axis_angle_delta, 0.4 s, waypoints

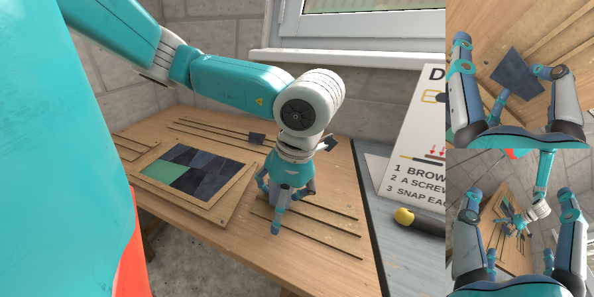R 336 -90 206, -35 93 -7, 89 36 27, 126, tips 0 -73 123, 72 0 123, 0 72 123, -72 0 123. L 376 196 28, 16 9 -98, 53 -85 1, 45, tips 0 28 123, 84 0 118, 0 -30 123, -84 0 117. Base. Head 54 34. Camera 129 71 312, 49 67 -57, 81 -59 0

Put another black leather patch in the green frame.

right position: 0.0 0.1 0.0; rotation: -0.05 -1.00 0.01 0.1
left position: -5.5 7.4 3.7; rotation: 0.21 0.88 0.43 0.9; gripper: 3.1; thumb: 0.0 -0.6 -0.2; index: 0.0 0.0 0.0; middle: 0.0 1.0 -0.3; ring: 0.3 0.0 0.1
base: 0.0 0.0 0.0
